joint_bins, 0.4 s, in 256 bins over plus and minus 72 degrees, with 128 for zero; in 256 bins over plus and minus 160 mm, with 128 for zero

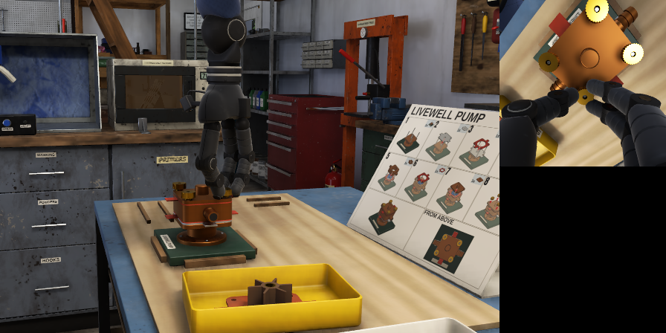R joints 114 24 -109 125 -71 13 158, 588 -26 134, 0 0 -100, 85 52 0, 9, tips 0 -17 176, 15 14 177, -15 15 177. Torso joints 656. Base. Camera 152 -927 331, 47 87 -16, 88 -47 1

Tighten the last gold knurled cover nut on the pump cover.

127 128 129 128 127 128 137 0 128 128 128 128 126 128 128 128 128 128 128 128 128
